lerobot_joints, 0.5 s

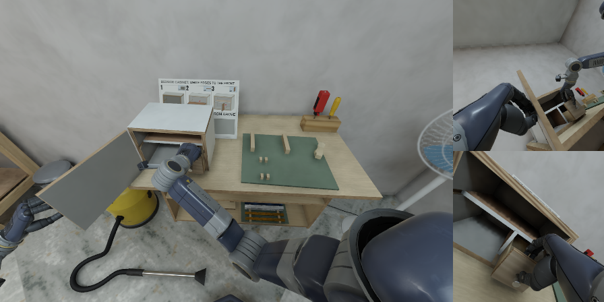R joints -28 36 -7 78 -49 -80 56, 616 -56 97, 38 -20 -90, 80 -42 43, 29, tips 14 25 124, 24 69 126, 6 68 126, -10 41 62, -22 39 55. L joints 56 66 -118 25 30 103 59, 537 339 114, 41 -86 -29, -13 26 -96, 8, tips 19 -34 124, 20 -55 125, 4 -59 127, -12 -50 122, -28 -52 109. Torso joints 581. Base. Head -20 43. Camera 111 -27 598, 69 -25 -68, -34 -94 0
{"right_j1.pos": -28.2, "right_j2.pos": 35.8, "right_j3.pos": -6.8, "right_j4.pos": 78.4, "right_j5.pos": -49.3, "right_j6.pos": -79.8, "right_j7.pos": 56.2, "right_grip.pos": 30, "right_thumb_x.pos": 14.4, "right_thumb_y.pos": 24.7, "right_thumb_z.pos": 124.3, "right_index_x.pos": 24.0, "right_index_y.pos": 68.8, "right_index_z.pos": 126.0, "right_middle_x.pos": 5.9, "right_middle_y.pos": 68.4, "right_middle_z.pos": 125.7, "right_ring_x.pos": -10.2, "right_ring_y.pos": 40.8, "right_ring_z.pos": 62.2, "right_little_x.pos": -21.9, "right_little_y.pos": 39.5, "right_little_z.pos": 55.3, "left_j1.pos": 55.8, "left_j2.pos": 65.8, "left_j3.pos": -117.6, "left_j4.pos": 25.2, "left_j5.pos": 29.9, "left_j6.pos": 103.3, "left_j7.pos": 59.4, "left_grip.pos": 8, "left_thumb_x.pos": 19.0, "left_thumb_y.pos": -34.5, "left_thumb_z.pos": 123.8, "left_index_x.pos": 20.0, "left_index_y.pos": -55.1, "left_index_z.pos": 124.9, "left_middle_x.pos": 3.6, "left_middle_y.pos": -59.1, "left_middle_z.pos": 126.9, "left_ring_x.pos": -12.4, "left_ring_y.pos": -50.5, "left_ring_z.pos": 121.8, "left_little_x.pos": -28.1, "left_little_y.pos": -52.3, "left_little_z.pos": 109.2, "t1.pos": 581.0, "forward.pos": 0.0, "left.pos": 0.0, "turn_left.pos": 0.0, "pan.pos": -20.0, "tilt.pos": 42.9}

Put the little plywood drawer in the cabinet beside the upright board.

{"right_j1.pos": -30.4, "right_j2.pos": 29.8, "right_j3.pos": -12.5, "right_j4.pos": 84.9, "right_j5.pos": -60.8, "right_j6.pos": -78.5, "right_j7.pos": 61.1, "right_grip.pos": 30, "right_thumb_x.pos": 14.5, "right_thumb_y.pos": 24.7, "right_thumb_z.pos": 124.4, "right_index_x.pos": 24.0, "right_index_y.pos": 68.8, "right_index_z.pos": 124.9, "right_middle_x.pos": 5.8, "right_middle_y.pos": 69.0, "right_middle_z.pos": 125.7, "right_ring_x.pos": -10.2, "right_ring_y.pos": 41.0, "right_ring_z.pos": 64.9, "right_little_x.pos": -21.5, "right_little_y.pos": 39.3, "right_little_z.pos": 58.7, "left_j1.pos": 55.3, "left_j2.pos": 65.7, "left_j3.pos": -117.6, "left_j4.pos": 24.6, "left_j5.pos": 29.8, "left_j6.pos": 103.5, "left_j7.pos": 59.0, "left_grip.pos": 0, "left_thumb_x.pos": 10.2, "left_thumb_y.pos": -44.5, "left_thumb_z.pos": 120.0, "left_index_x.pos": 20.2, "left_index_y.pos": -48.7, "left_index_z.pos": 122.8, "left_middle_x.pos": 4.4, "left_middle_y.pos": -49.1, "left_middle_z.pos": 122.0, "left_ring_x.pos": -12.5, "left_ring_y.pos": -50.4, "left_ring_z.pos": 121.8, "left_little_x.pos": -28.0, "left_little_y.pos": -52.2, "left_little_z.pos": 109.2, "t1.pos": 580.7, "forward.pos": 0.0, "left.pos": 0.0, "turn_left.pos": 0.0, "pan.pos": -20.0, "tilt.pos": 42.9}
